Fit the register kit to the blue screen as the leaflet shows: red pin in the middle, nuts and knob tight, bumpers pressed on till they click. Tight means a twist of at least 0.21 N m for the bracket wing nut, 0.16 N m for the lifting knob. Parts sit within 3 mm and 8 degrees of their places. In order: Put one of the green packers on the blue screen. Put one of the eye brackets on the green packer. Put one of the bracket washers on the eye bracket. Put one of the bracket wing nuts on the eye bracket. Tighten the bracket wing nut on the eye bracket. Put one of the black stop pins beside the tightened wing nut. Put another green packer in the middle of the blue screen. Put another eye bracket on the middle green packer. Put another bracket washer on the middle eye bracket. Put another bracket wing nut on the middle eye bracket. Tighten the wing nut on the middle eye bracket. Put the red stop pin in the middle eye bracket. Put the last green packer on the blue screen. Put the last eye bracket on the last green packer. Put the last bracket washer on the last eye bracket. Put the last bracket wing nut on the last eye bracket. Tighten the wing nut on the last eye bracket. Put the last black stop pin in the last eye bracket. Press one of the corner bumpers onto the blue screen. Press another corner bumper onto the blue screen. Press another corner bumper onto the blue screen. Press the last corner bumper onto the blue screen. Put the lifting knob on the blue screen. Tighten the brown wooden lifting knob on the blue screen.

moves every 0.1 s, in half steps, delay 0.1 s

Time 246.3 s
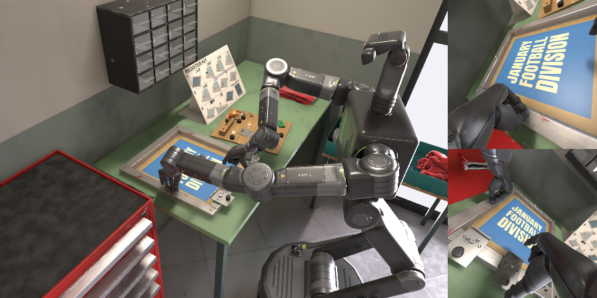C538 R524725500500600500413500550070t516489623i515605624m507544574r490540566l479539559e559648559 L466736481504599484533484407000t512455622i521456623m505451624r488449622l472412610e537675431

hold
R501494525500494500500t500508502i500491502e512484525
R506488554500488500500t500514502i500485502e527476558
R512488596500478500500t500516501i500483501e554470602
R517494621500472500500t500511500i500487500e578478631
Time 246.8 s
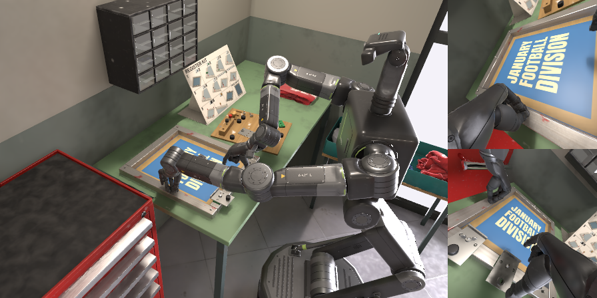C538 R525724504500600500412500547061t515494625i515597625m507544574r490540566l479539559e561645563 L466736481504599484533484407000t512455622i521455623m505451624r488449622l472412610e537675431

R521498643500466498500t500509499i500488500e606480647
R524500649500464498500t500511500i500487500e629490643
R524500651500464500500t500513500i500488500e654510640
R526500652500464500500t500512500i500488500e670528623
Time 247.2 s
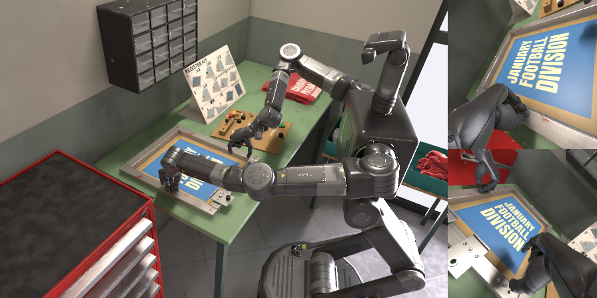C538 R529723530500600500404500527038t515509624i515580625m507544574r490540566l479539559e579642589 L466736481504599484533484407000t512455622i521456623m505451624r488449622l472412610e537675431

R525502654500464500500t500509500i500488500e680542602
R522500651500464500500t500509500i500489500e673544572
R520500649500466500500t500509500i500495500
R521500645500466500500
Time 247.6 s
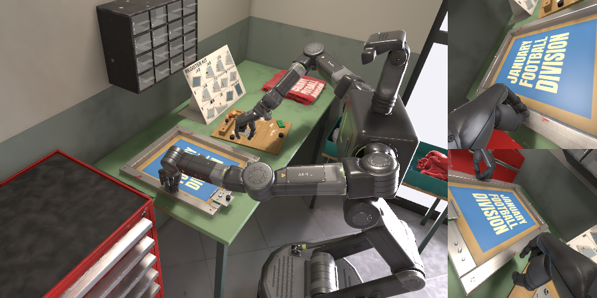C538 R534724559500600500400500504018t515522625i515565625m507544574r490540566l479539559e612648609 L466736481504599484533484407000t512455622i521456623m505451624r488449622l472412610e537675431

R520500636502468498500t500508498i501490497m500500499
R518500630502468500500t500501500i500499500m499500500
R518500630502468500500t500502500
R517502632500468500500t501511497i502492497m500500499r500500499l500500499
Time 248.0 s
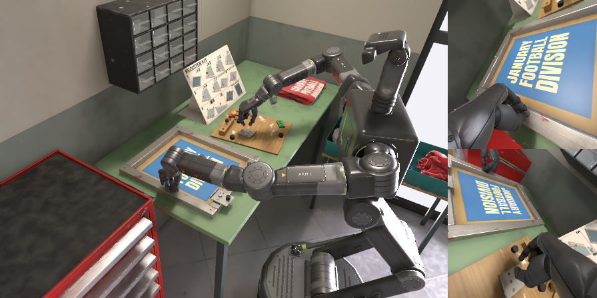C538 R539723586500600500401500483005t515531624i516558624m506544574r490540566l479539559e633652613 L466736481504599484533484407000t512455622i521456623m505451624r488449622l472412610e537675431

R519500634500468498500t500501500i500502500m500500501r500500501l500500501
R520500636500466498500t500505499i500496499m501500500r500499500l500499500
R521502634502466500500t501509497i501491497m500500497r500500498l500500498
R516506615502470500500t500501500i499500500m500500499r500501500l500500499
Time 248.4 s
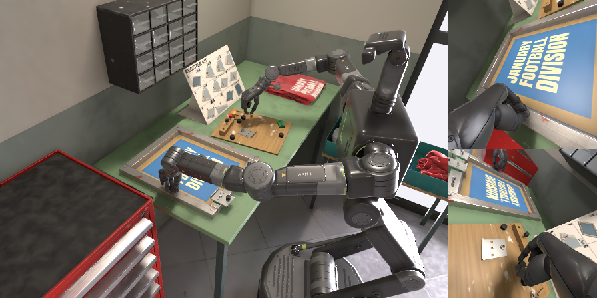C538 R544724612500600500407500463002t516534623i516558624m506544574r490540566l479539560e637654613 L466736481504599484533484407000t512455622i521456623m505451624r488449622l472412610e537675431

R511512592500476500500t499495502i499507502m500500501r500500501l500500501
R505524558500484500500m500500502r500500502
R502530533502490500500
R500522512
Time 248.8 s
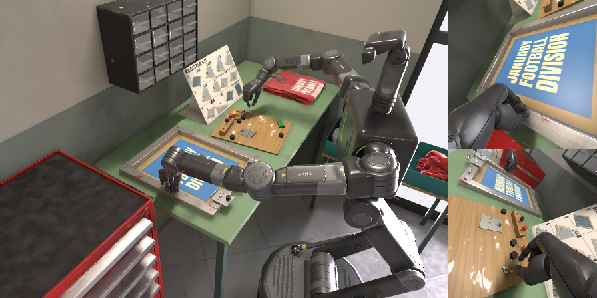C538 R547726631499600499414499448003t515534624i516560625m506544574r490540566l478539560e630655613 L466736481504599484533484407000t512455622i521456623m505451624r488449622l472412610e537675431

hold
R496502499
R496500499500500498500
hold
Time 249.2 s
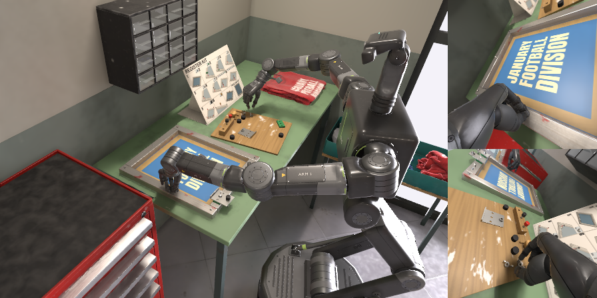C538 R547729633499600500415500447005t515532625i516561625m506544574r490540566l478539560e629656613 L466736481504599484533484407000t512455622i521456623m505451624r488449622l472412610e537675431

R494500497
hold
hold
hold
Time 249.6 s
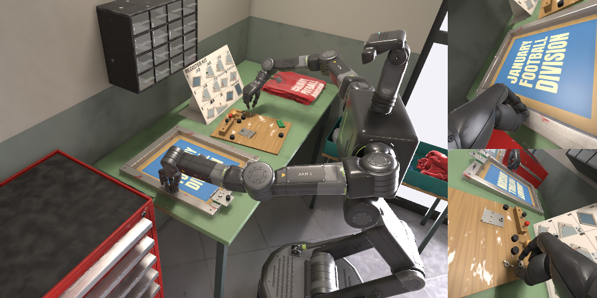C538 R547729633500600500415500447005t515532625i516561625m506544574r490540566l478539560e628656613 L466736481504599484533484407000t512455622i521456623m505451624r488449622l472412610e537675431

R494498497
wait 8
R496520499500494500500
R496540499500490500500
R496548499
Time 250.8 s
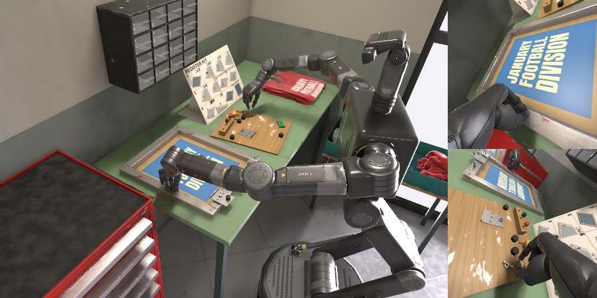C538 R547729633500600500416500446005t515532625i516561625m506544574r490540566l478539560e628656613 L466736481504599484533484407000t512455622i521455623m505451624r488449622l472412610e537675431

R496540499
R496528497
R496520497
R496512499
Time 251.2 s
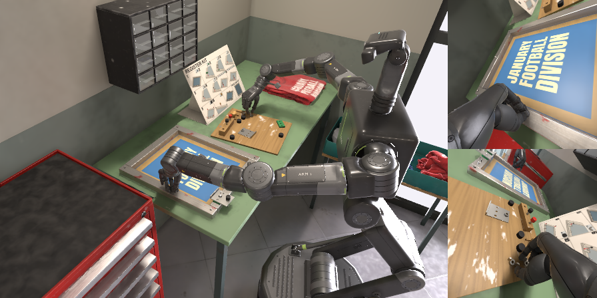C538 R547738633500600500418500443005t515532625i516561625m506544574r490540566l478539560e624659612 L466736481504599484533484407000t512455622i521456623m505451624r488449622l472412610e537675431

R496508499
hold
hold
hold
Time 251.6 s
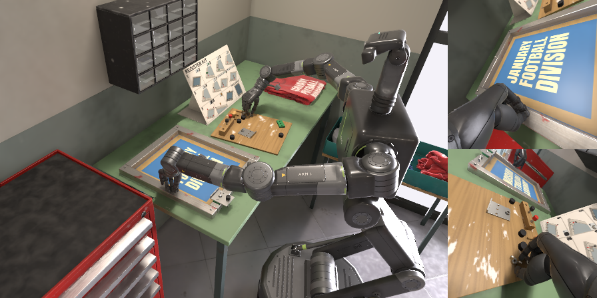C538 R547739633500600500418500443005t515532625i516561625m506544574r490540566l478539560e623660612 L466736481504599484533484407000t512455622i521456623m505451624r488449622l472412610e537675431

Rt500504500i500498500
Rt500506500i500496500
hold
Rt500505500i500496500
Rt500505500i500496500
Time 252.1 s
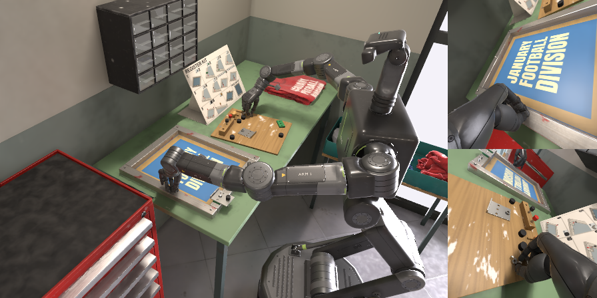C538 R547739633500600500418500443000t515537625i516558625m506544574r490540566l478539560e623660612 L466736481504599484533484407000t512455622i521456623m505451624r488449622l472412610e537675431

Rt500505500i500496500
Rt500503500i501495500
Rt501505498i501496498r500500499l500500499
Rt501509496i501492496m500500497r500500497l501500498
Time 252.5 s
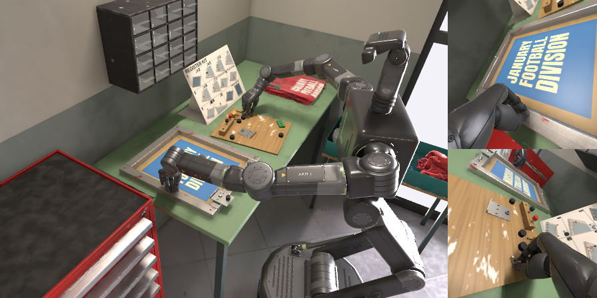C538 R547739633499600500418500443000t515540625i516556626m506544574r490540566l478539560e623659612 L466736481504599484533484407000t512455622i521456623m505451624r488449622l472412610e537675431

Rt501510496i501492496l501501497
Ri501491497m500500497r500500497
Rm500500497r500500497l501501497
R496486497m500500497r500500497
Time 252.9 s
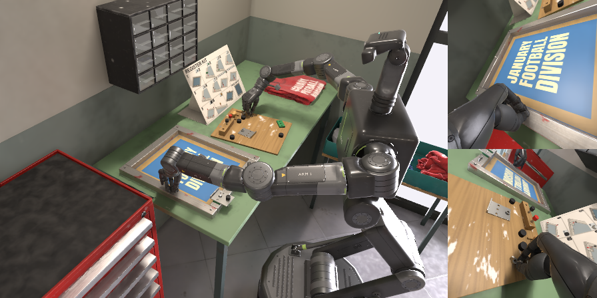C538 R547739633500600500418500443000t515542624i516555625m506544571r490540563l479539557e623660612 L466736481504599484533484407000t512455622i521456623m505451624r488449622l472412610e537675431

R495460495m500500497r500500497l500500498
R490432478500504500500m500500497r500500497l500500498
R486414448500512498500
R476426412500522498500m500500497r500501497l500501498
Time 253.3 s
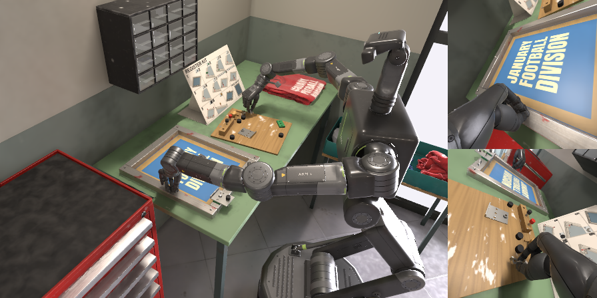C538 R546733632499600500417500444000t515541624i516555625m506544567r490540560l479540554e626657612 L466736481504599484533484407000t512455622i521456623m505451624r488449622l472412610e537675431

R470458382500530498500
R464484363498534500500m500500497l500501498
R464498359498536500500
R464500363498536500500m500501498r500501499l500501499
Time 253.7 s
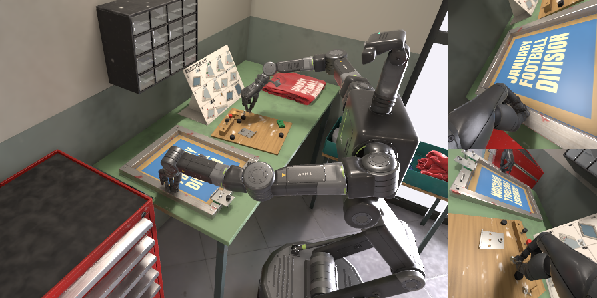C538 R542723612500600501409501459000t515541624i516555625m507544564r490541557l479541552e636655613 L466736481504599484533484407000t512455622i521456623m505451624r488449622l472412610e537675431

R465500365500534500500e469486502
R465498367500534500500e452496495
R465500363500536500500r499502499e436502496
R463502356498538500500e409512486
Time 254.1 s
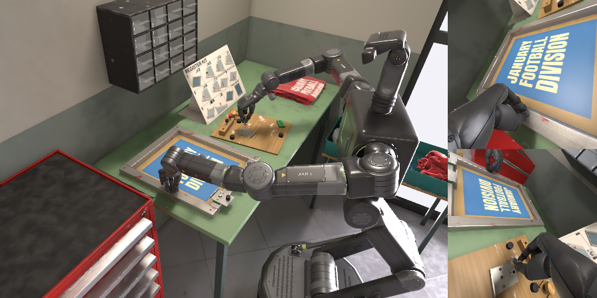C538 R536723586500600501402500480000t515541624i516555625m507545563r490542556l478542551e630653613 L466736481504599484533484407000t512455622i521456623m505451624r488449622l472412610e537675431

R461500354500540502500e385510476
R460498352500540502500e370512465
R461502354500540500500e354512445
R460500352498540500500e345512425
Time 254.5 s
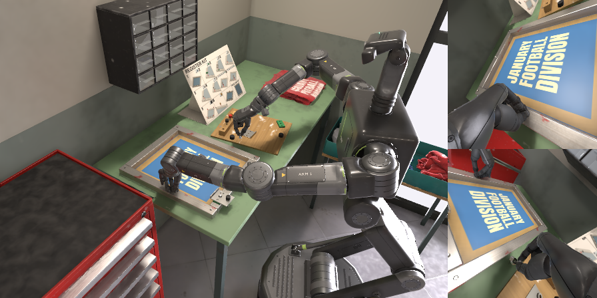C538 R530723558500600501400500505000t515541624i516555625m507545563r490543556l478542551e610655609 L466736481504599484533484407000t512455622i521456623m505451624r488449622l472412610e537675431

R462500352500538500500e347514405
R462500352500538500500e353518386
R464500363500536500500e373518380
R467502375500532500500e397516382
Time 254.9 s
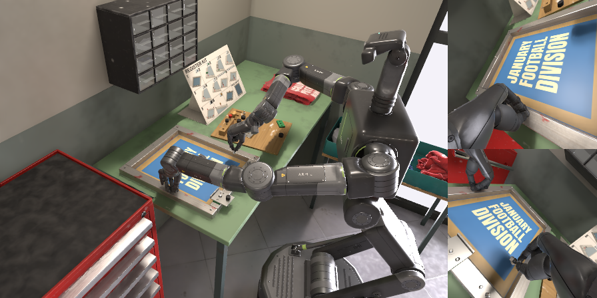C538 R523723530500600500405500530000t515541624i516555625m507545563r490543556l478542551e581658592 L466736481504599484533484407000t512455622i521456623m505451624r488449622l472412610e537675431

R475502399500526500500e426514400
R480502423500520500500e447512416
R487508451500514500500
R489514471
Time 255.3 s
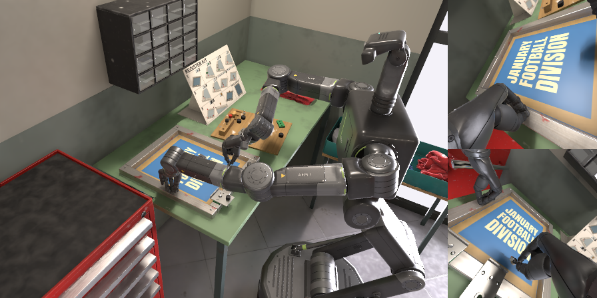C538 R519723510500600500412500547000t515541624i516555625m507545563r490543556l478542551e565661572 L466736481504599484533484407000t512455622i521456623m505451624r488449622l472412610e537675431

R494514489
hold
hold
R496500499500500498500t502508498
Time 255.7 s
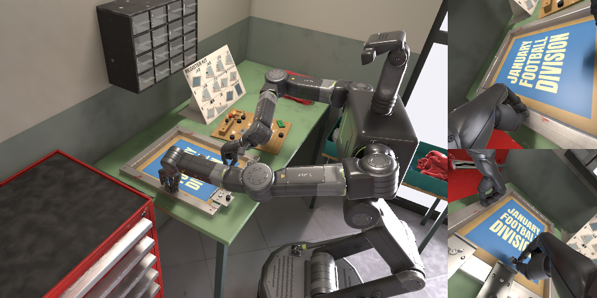C538 R518725506500600500413500550000t515541624i516555625m507545563r490543556l478542551e563663568 L466736481504599484533484407000t512455622i521456623m505451624r488449622l472412610e537675431

hold
hold
hold
hold
